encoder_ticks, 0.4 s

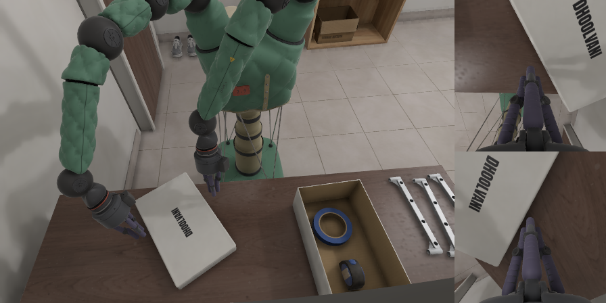R joints 31 64 8 52 11 47 -132, 660 -394 72, 21 37 -90, 97 0 23, 14. L joints -33 67 20 75 -71 30 125, 537 -169 72, 35 2 -94, 45 -88 15, 14. Torso joints 354. Camera 953 -102 818, -61 -2 -80, 5 100 -6
2396,2771,2142,2639,2174,2580,545,14,1668,2805,2280,2907,1239,2390,3470,14,354

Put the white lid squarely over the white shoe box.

2392,2824,2136,2595,2176,2561,539,14,1688,2858,2271,2857,1238,2389,3455,14,354
